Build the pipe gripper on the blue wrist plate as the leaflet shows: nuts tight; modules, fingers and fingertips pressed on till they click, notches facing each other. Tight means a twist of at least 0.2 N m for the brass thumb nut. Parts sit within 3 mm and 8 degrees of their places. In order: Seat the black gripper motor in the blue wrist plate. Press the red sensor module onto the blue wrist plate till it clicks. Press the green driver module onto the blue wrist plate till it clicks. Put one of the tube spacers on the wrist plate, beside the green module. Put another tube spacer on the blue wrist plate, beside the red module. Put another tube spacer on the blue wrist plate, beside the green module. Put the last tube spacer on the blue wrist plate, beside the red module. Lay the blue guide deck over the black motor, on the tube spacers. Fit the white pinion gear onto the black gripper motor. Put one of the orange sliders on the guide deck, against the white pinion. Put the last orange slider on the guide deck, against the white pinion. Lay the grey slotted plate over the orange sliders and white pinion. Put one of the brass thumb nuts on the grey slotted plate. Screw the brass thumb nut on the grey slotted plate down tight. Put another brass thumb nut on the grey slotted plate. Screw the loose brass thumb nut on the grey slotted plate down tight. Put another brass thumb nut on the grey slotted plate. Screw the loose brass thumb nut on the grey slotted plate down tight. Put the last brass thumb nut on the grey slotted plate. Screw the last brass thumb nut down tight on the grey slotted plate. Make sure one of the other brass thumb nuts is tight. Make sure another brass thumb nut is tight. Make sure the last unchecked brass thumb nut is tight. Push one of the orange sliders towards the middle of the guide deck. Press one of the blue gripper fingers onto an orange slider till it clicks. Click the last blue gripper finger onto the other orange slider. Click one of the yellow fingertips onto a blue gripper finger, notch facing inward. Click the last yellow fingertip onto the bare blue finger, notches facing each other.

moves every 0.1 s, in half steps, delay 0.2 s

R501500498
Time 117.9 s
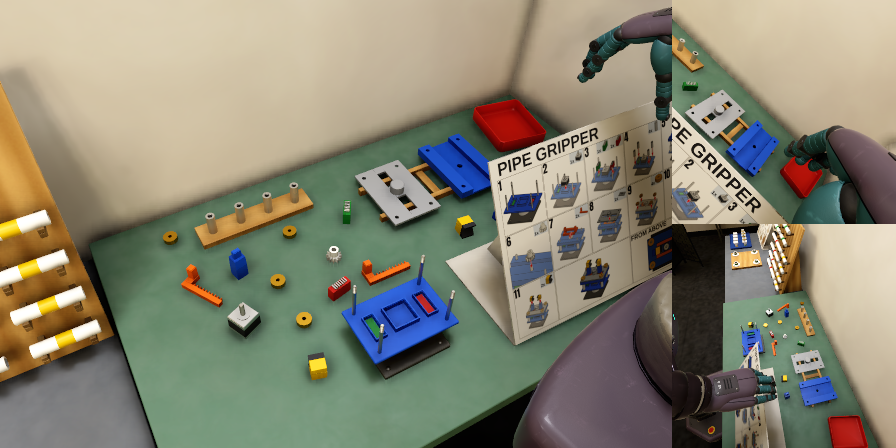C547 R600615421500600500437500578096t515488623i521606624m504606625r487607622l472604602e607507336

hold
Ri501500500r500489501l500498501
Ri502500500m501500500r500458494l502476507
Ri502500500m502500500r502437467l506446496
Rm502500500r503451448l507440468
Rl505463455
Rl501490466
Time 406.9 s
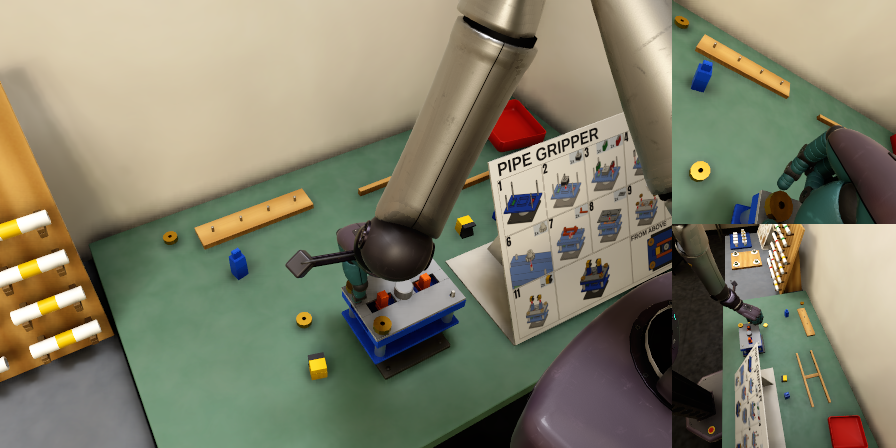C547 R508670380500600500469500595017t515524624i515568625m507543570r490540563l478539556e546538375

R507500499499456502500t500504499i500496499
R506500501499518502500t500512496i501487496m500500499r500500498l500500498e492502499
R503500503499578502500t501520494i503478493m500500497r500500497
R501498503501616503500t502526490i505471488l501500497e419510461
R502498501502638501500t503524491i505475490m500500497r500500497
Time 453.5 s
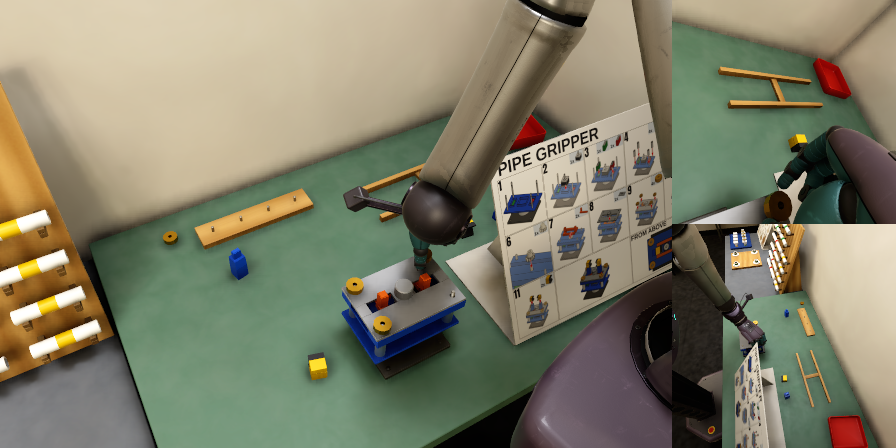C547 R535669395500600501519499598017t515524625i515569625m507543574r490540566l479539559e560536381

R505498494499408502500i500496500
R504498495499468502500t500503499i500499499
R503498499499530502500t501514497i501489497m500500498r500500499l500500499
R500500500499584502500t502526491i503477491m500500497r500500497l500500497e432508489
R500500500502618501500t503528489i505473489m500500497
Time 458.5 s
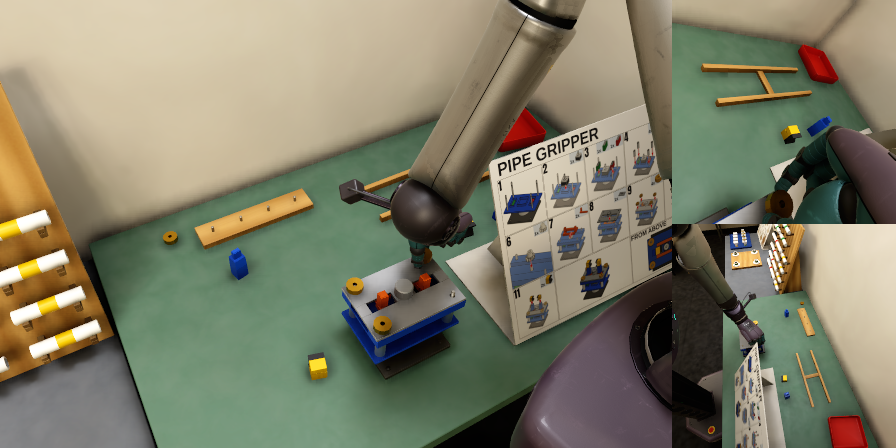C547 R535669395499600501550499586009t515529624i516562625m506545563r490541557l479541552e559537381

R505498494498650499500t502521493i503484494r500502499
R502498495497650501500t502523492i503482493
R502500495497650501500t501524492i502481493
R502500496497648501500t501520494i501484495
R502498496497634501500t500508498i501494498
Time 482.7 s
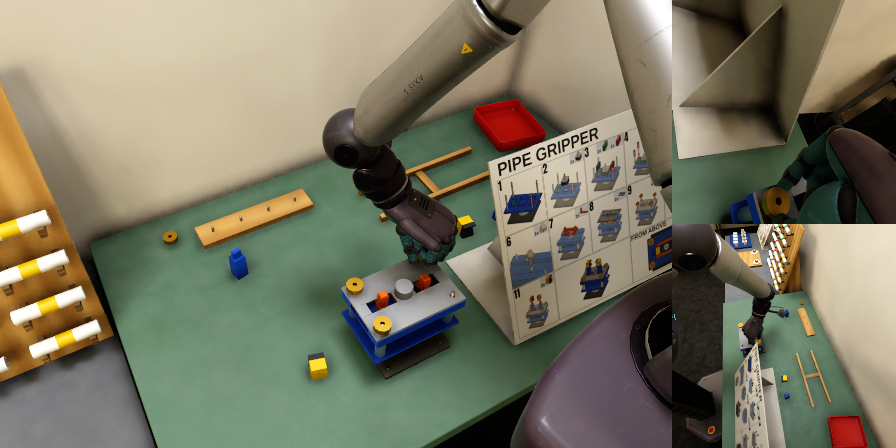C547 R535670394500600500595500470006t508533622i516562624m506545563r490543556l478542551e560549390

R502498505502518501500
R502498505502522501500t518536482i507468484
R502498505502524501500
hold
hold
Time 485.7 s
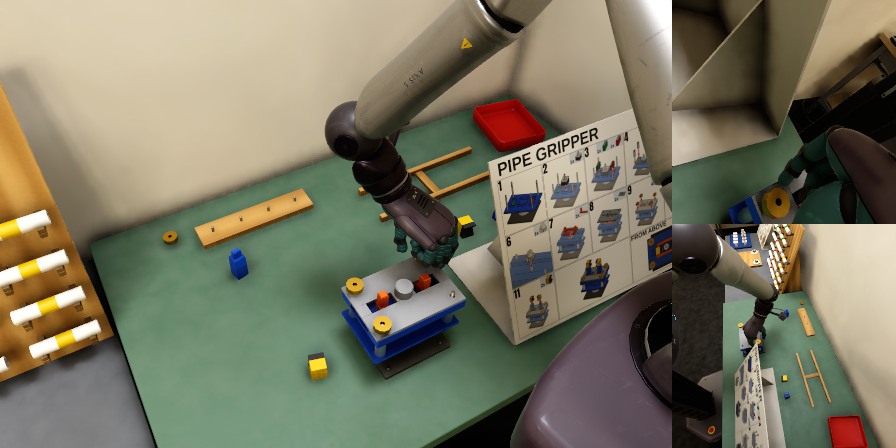C547 R535670394500600500591500458029t518514625i515573626m507543574r490541566l478540559e561549391

Ri500497499
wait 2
Ri500501500
Ri500502501
Rt500504499i500498500m500500499r500500499l500500499
R503498499t500507499i500495499m500500498r500500498l500500498
R501484503t500504499i500497499
R495464506502494501500t500497501i500503501m499500500r500499500l500500501
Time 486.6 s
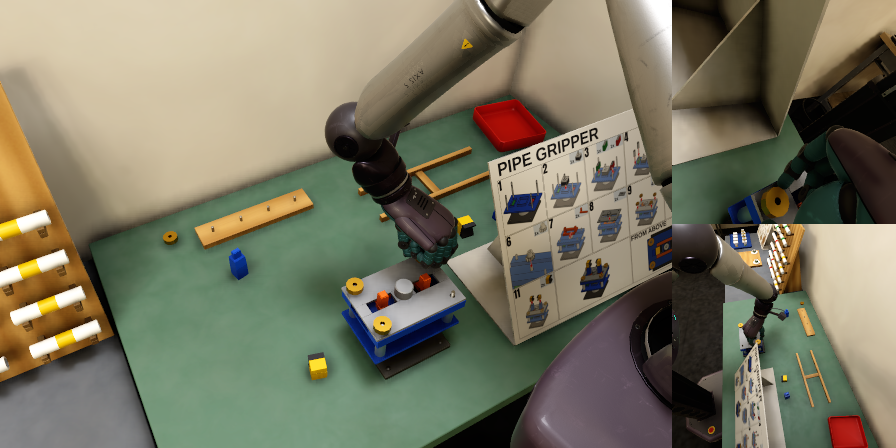C547 R535670393500600500591500458017t515524624i515569625m507543574r490540566l479539559e561549391

R467454516504478500500t500493501i500507501m500500502r500500501
R433456523507460499500i500507501
R401474530508444497500i499504500r500500501
R381490536510436498500
R372502537510432498500
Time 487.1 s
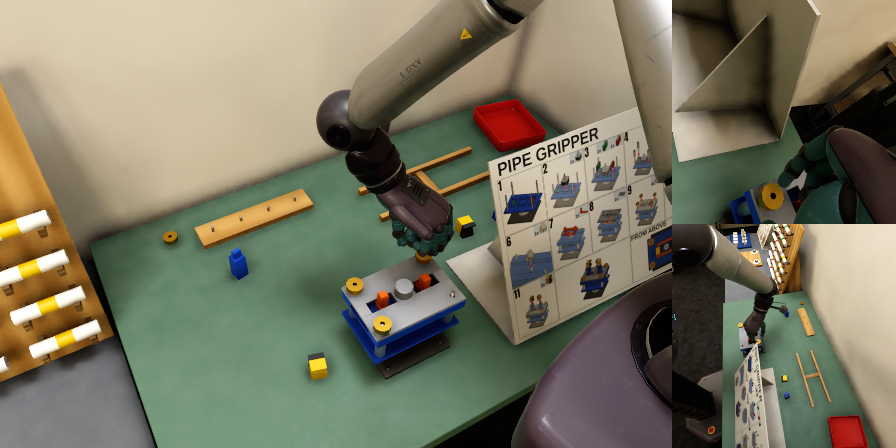C547 R531664395500600501594501466021t515522624i516572625m507543574r490540565l478539559e560546388

R369508538511430500500
R369512538511430500500
R370514540512430503500
R370518540512430503500
R372522541511430505500
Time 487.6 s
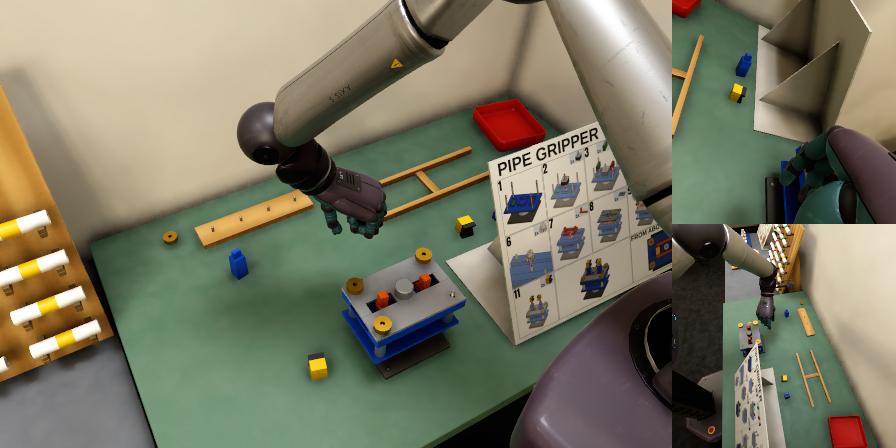C547 R506664403499600507599500511023t515521624i515573625m507543574r490540566l478539559e543553384

R373524539511430505500
R375528540510430507500
R375532540510430507500
R376536541509428509500
R376538541507428508500
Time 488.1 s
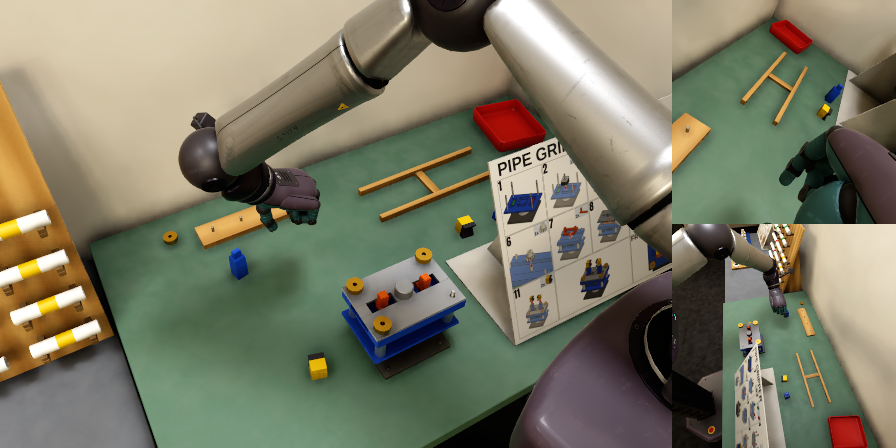C547 R480668411492599512584500555023t515521624i515573625m507543574r490540566l478539559e531562379

R378542542507428510500
R378544542507430510500
R378544542506430511500
R378544542504430511500
R381546541503430512500
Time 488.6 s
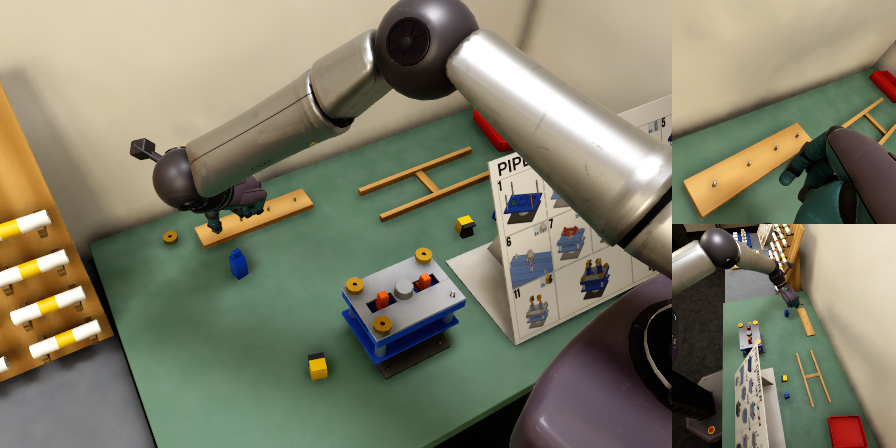C547 R455676419482598510549500587023t515521624i515573625m507543574r490540566l478539559e523574376

R403548535504440511500
R428548529502452510500
R460536517501470507500
hold
hold
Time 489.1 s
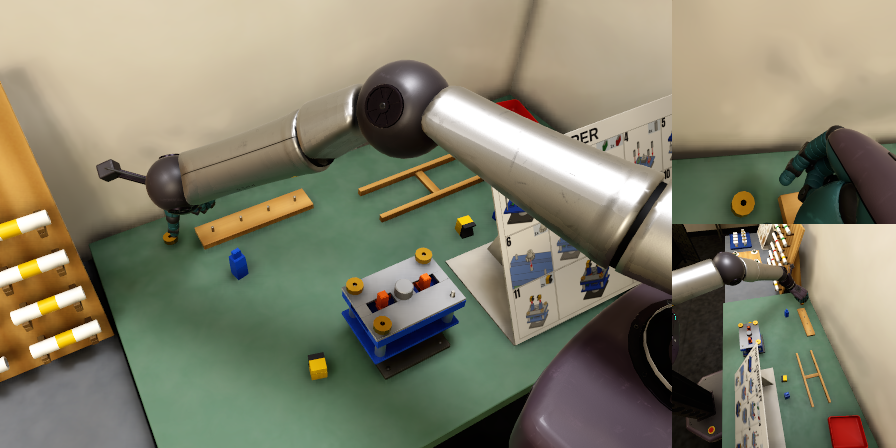C547 R433686426474597502508500600023t515521624i515573625m507543574r490540566l478539559e520591375

hold
hold
hold
R499512502
R496526500t499501500
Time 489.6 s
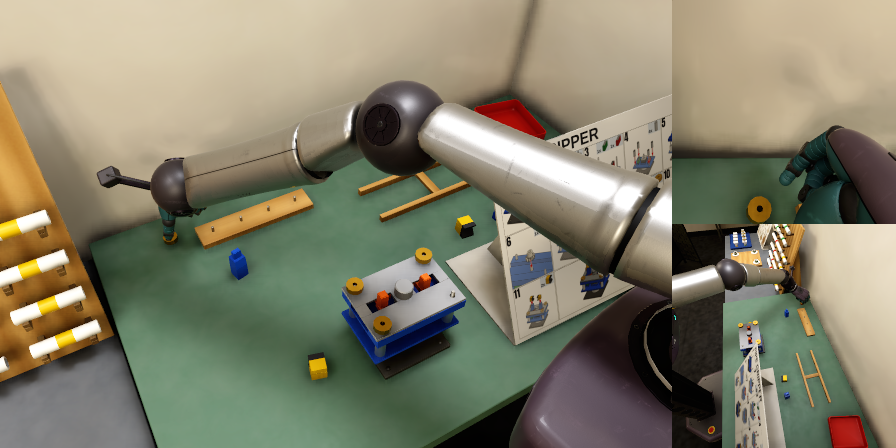C547 R430688427472596500501500600023t515521624i515573625m507543574r490540566l478539559e520595375

R493538501500498500500t500506500i501496500m500500499r500500499
R491542500t500502500i500498500m499500500r500501500
R493538501t500504500i500497500
R495530498t500498500i499500500
hold
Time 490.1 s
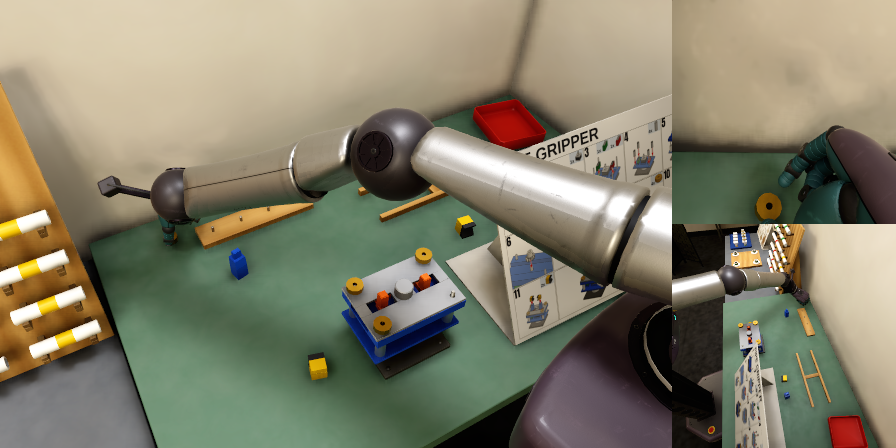C547 R428694428473596500500500600018t515524624i515571625m506543574r490540566l478539559e519602372

Ri500501500
R503500499501500503500
Rt500505500i500496500r500499500
hold
Rt500505500i500496500
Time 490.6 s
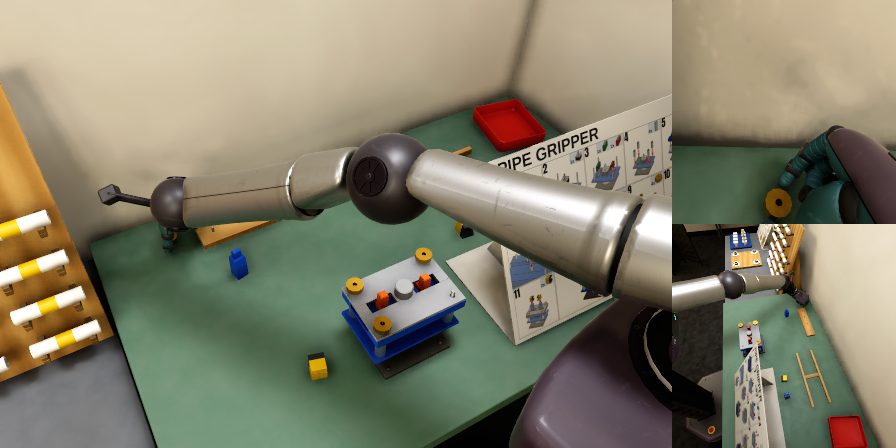C547 R427697428472596500500500600020t515523624i515571625m506543574r490541566l478539559e518608369

Rt500505500i500495500
Rt500505500
Rt499505500i500495500
Rt499502499i500499499
Rt500506498i501495498m500500499r500501499l500500499
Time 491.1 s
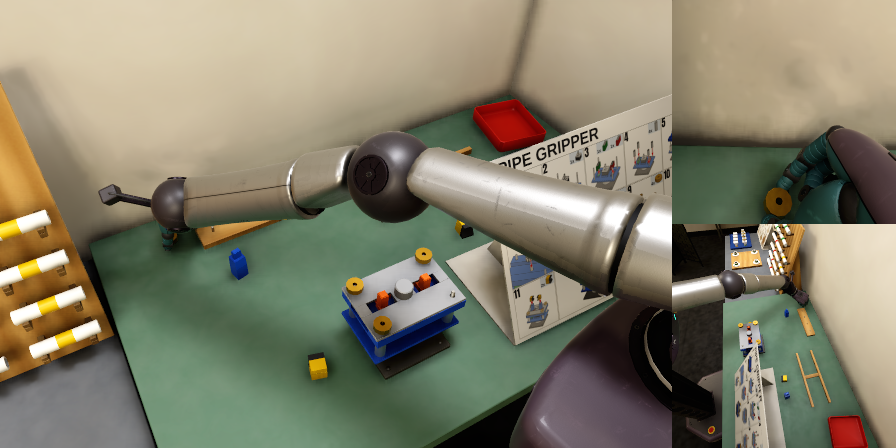C547 R427697428472596500500500600012t516528625i515566626m506543574r490540566l478539559e518608369

Rt500510497i501491497m501500497r500500497l501500497
Rt500511497i501491498
Rm500500497r500500497l501501497
Rm500500497r500500497
Rt500506499i501494499m500500497r500500497l500500498
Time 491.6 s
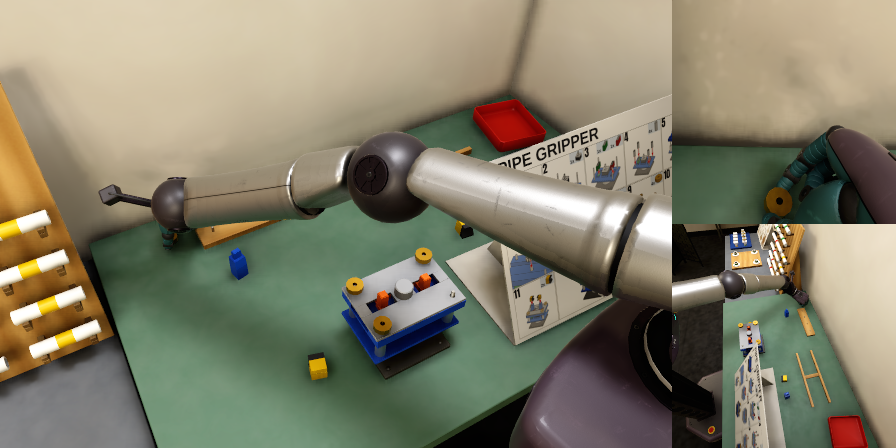C547 R427697428472596500500500600009t516529624i515564625m507543571r490540563l479539557e518608369

Rt500507498i501493498m500500497r500500497l500500498
Rt500508498i501492498m500500497r500500497l500500498
Rt500507498i501493498m500500497l500501498
Rt499504499i500496499r500501499
R504496500i500497499m500501499r499502500l500501500
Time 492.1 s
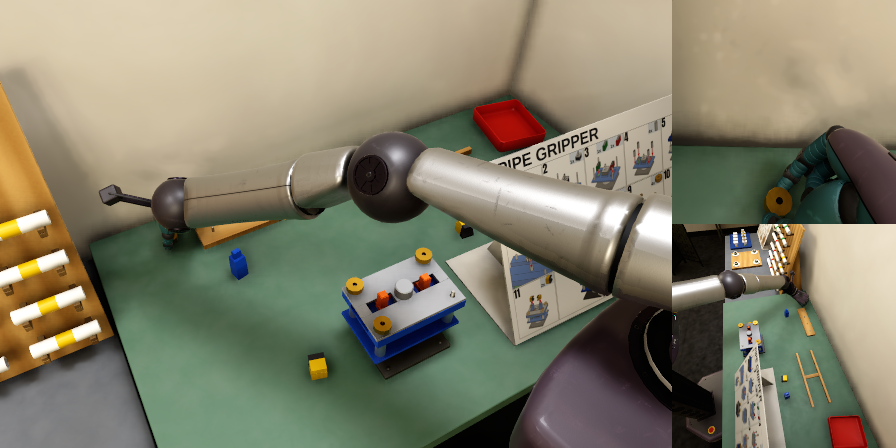C547 R427697428472596500500500600010t516529624i515564625m507543567r490540559l479540553e518608369

R508480497500498500500m500501501l500500501
R518462493500496500500t499503499i501496499r500501501
R538448484500492500500m500500502r500500501l500499501
R563446476500488500500
R585446466500484500500r500500501e542354547
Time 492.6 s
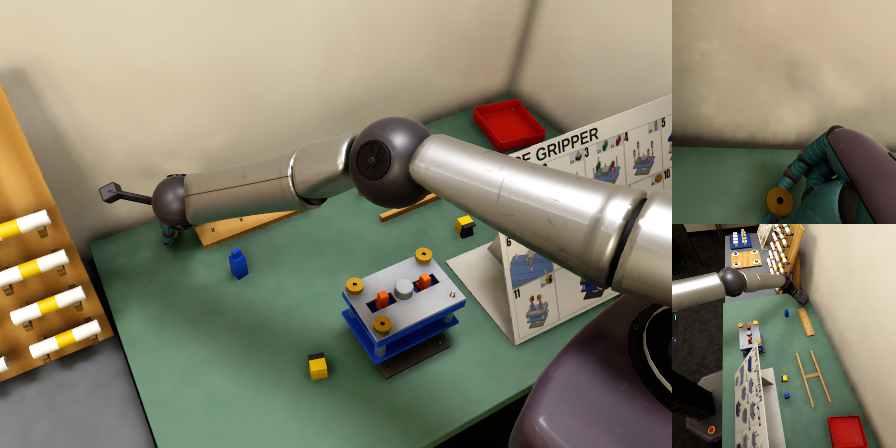C547 R428695427472596500499500600011t515529624i515565625m507544566r490542559l478541553e518604371

R604442459500480500500t501505499i501495499
R617438454498478499500t501506499i501494499
R626436449498478499500t501507499i501493499m500500499r500500499l501501499
R628436448498476499500t501508498i501492498m500500498r500501498
R629438446499476497500t501509498i501491497m500500497r500501497l500501498
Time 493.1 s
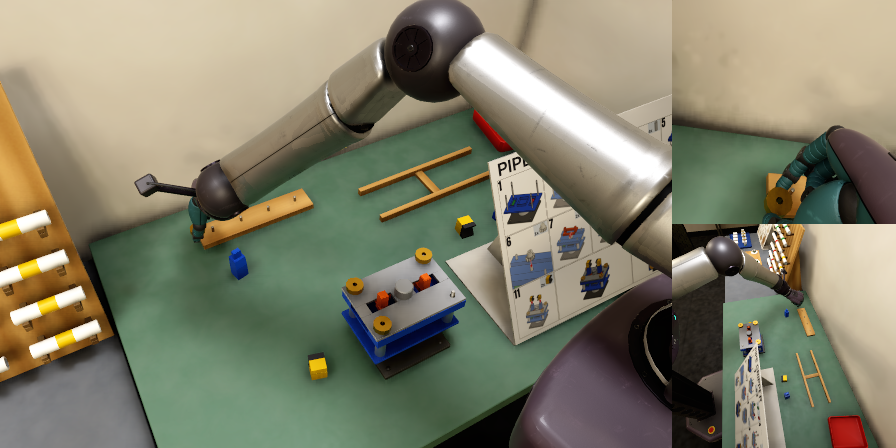C547 R445683420472596497487499599010t516529624i516565625m507544567r490542560l478540554e527576380

R629440446499476497500
R629444446498476499500m500501498r500501498e599410518
R629448446498476499500l500501499e609424520
R630452444498474499500e615434521
R630456444500474500500
